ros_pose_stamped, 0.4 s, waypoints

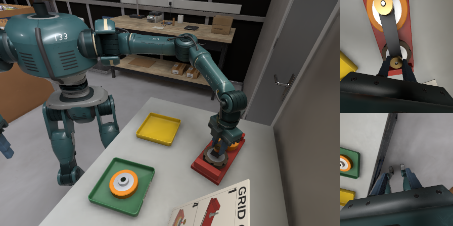R 453 -88 207, 0 -1 -100, 0 -100 1, 51. L 474 566 92, 0 0 -100, 97 23 0, 30. Base. Camera 837 263 583, -76 22 -61, 25 97 4
right_pose: {position: {x: 0.4532, y: -0.0876, z: 0.2065}, orientation: {x: 1.000, y: 0.000, z: 0.002, w: 0.003}}
right_gripper: {position: 0.0505}
left_pose: {position: {x: 0.4736, y: 0.5657, z: 0.0925}, orientation: {x: -0.622, y: -0.783, z: 0.002, w: 0.002}}
left_gripper: {position: 0.0303}
base: {forward: 0.0000, left: 0.0000, turn_left: 0.000}

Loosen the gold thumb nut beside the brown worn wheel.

right_pose: {position: {x: 0.4526, y: -0.0875, z: 0.2065}, orientation: {x: 1.000, y: 0.000, z: 0.000, w: -0.001}}
left_pose: {position: {x: 0.4743, y: 0.5673, z: 0.0932}, orientation: {x: -0.325, y: -0.946, z: -0.001, w: 0.007}}
left_gripper: {position: 0.0003}
base: {forward: -0.0001, left: 0.0004, turn_left: 0.000}
